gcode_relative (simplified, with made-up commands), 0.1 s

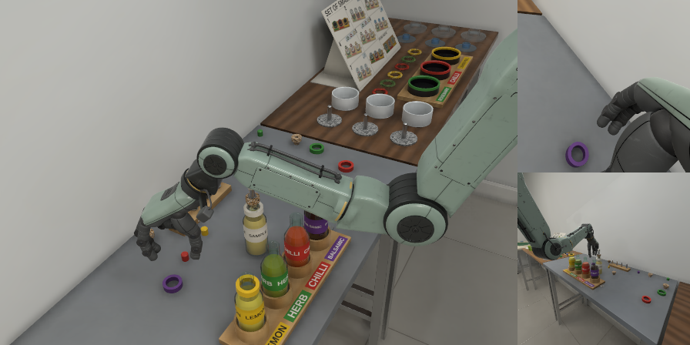R 603 312 106, -1 -1 -100, 85 52 -2, 66, tips 19 13 148, 31 98 150, 9 99 150, -13 48 79. Base. Camera -27 702 810, 56 -58 -59, -75 -66 -6

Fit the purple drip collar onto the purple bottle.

G91 G1 X6.1 Y0.9 Z-14.8 A0.0 B0.0 C0.0 S66.4
